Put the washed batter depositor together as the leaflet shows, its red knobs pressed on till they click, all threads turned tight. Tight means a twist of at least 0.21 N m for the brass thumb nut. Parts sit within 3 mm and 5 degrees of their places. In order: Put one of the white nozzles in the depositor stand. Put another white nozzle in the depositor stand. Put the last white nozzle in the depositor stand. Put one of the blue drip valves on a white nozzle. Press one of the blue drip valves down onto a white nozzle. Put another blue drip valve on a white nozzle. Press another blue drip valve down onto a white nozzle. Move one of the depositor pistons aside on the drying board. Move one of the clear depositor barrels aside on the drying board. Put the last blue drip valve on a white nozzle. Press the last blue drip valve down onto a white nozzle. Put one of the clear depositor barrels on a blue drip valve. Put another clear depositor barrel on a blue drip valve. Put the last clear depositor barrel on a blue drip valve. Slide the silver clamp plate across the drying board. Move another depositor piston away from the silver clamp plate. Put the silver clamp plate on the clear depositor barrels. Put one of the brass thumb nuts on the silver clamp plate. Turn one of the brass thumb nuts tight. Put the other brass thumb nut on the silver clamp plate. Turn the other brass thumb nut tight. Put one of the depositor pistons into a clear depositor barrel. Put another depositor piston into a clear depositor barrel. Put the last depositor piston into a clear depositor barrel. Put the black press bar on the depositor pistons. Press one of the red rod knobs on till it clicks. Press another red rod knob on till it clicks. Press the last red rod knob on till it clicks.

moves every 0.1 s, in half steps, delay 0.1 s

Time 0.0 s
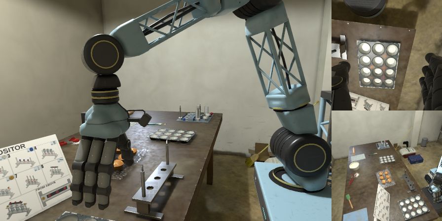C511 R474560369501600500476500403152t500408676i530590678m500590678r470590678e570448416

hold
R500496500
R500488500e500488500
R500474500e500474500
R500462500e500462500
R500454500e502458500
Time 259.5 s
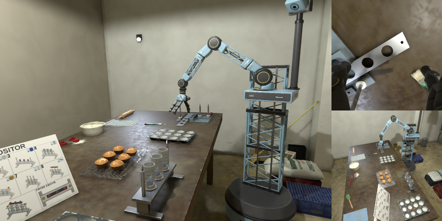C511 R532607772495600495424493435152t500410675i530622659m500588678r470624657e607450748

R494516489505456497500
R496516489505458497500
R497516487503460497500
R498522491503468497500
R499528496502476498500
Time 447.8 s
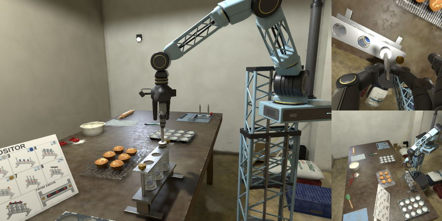C511 R498561495499600505489495599007t500484675i530594676m500514678r470595676e600435483

R500516500
R500510500
hold
hold
hold
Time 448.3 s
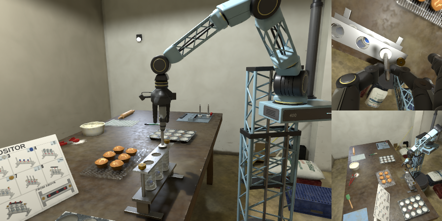C511 R498564495499600505489495599007t500484675i530594676m500514678r470595676e599436482

R500518500
R500538500
R500550500
R500550500
R502548500
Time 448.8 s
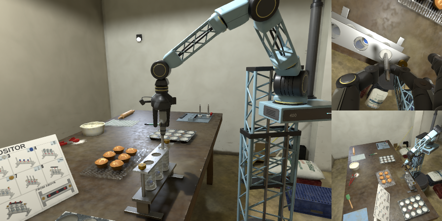C511 R498572495499600505489495599007t500484675i530594676m500514678r470595676e595440480

R502544500
R500534500
R500524502
R500510500
R502502500
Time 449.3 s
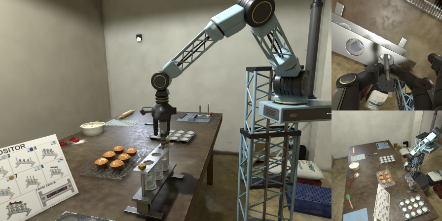C511 R498582495499600505489495599007t500484675i530594676m500514678r470595676e592444479

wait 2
Rt500514494m500476489
Rt500505498m500492497
Rt500499500m500500501
R500502500m500501500
Rt500499500
Rt500499500m500500499
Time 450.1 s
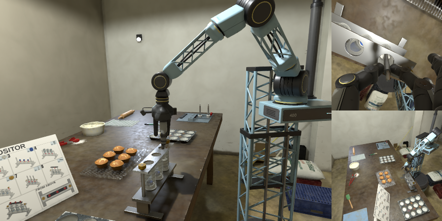C511 R498582495499600505489495599011t500483675i530594676m500517679r470595676e592444479

Rt500497500i500502499m500502499r500502499
Rt500492500i500511495m500507499r500511494
Rt500490500i500520489m500509500r500517491
Rt500493500r500517490
Ri500515490m500503501r500515490
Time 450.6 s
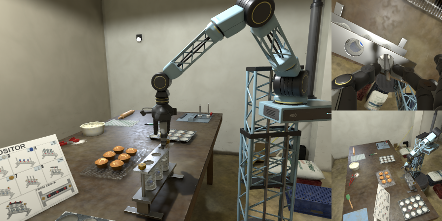C511 R498582495499600505489495599026t500475675i530609669m500524678r470608669e592444479

Ri500511491r500513490
Ri500509493
Rr500506495
Ri500503498
Ri500501499
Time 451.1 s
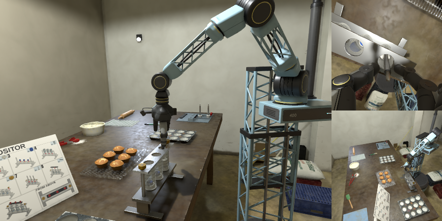C511 R498582495499600505489495599030t500473675i530624657m500526678r470624657e592444479

R500496500
R500478500
R502456500i500503497
R502432500
R498420498
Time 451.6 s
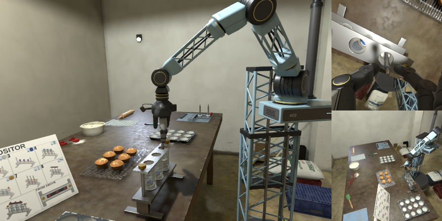C511 R499576495499600505489495599030t500473675i530622660m500526678r470625657e594442480

R487428477498494500500
R473450453498488498500
R460486430498484498500
R452516418498482498500
R455536423498482500500
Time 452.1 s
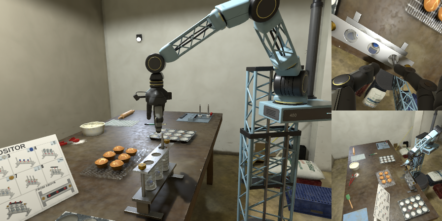C511 R491564481499600503479497598030t500473675i530622659m500526678r470625657e595442479

R462540437498486502500
R473534453498490502500
R482526470498492500500
R491514486
hold
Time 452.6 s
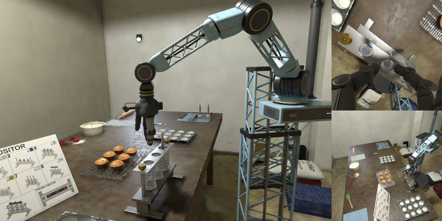C511 R484572470500600503470498595030t500473675i530622659m500526678r470625657e588452475

hold
hold
hold
B498500496
B493500490
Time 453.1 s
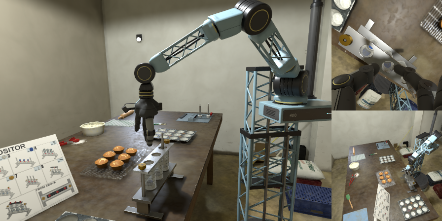C511 R484572470500600502470498595030t500473675i530622659m500526678r470625657e588451475

B488500483
R499500504 B483500477
R499500504 B478501470
B473501463
B469501458
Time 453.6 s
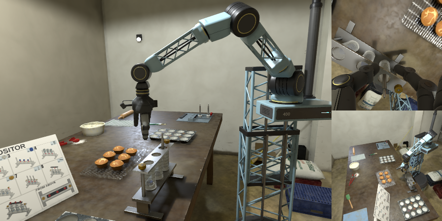C511 R476572495500600503479497598030t500473675i530622659m500526678r470625657e582451488

B465501452
B462502445
R501500504 B458502439
B454503435
B451503431
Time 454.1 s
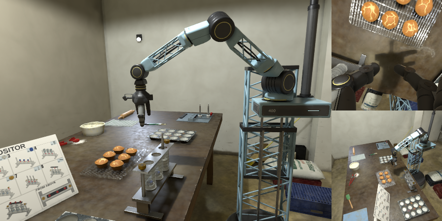C511 R467572554500600502498498600030t500473675i530622659m500526678r470625657e569451525

B450503428
R500498500 B448504426
B446504422
B444504421
B444504421
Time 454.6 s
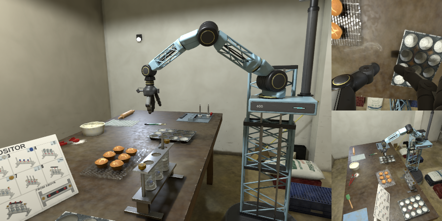C511 R474572637501600502526498597030t500473675i530622659m500526678r470625657e564452579

B444505420
B444505420
B444504422
B446504425
B448504425
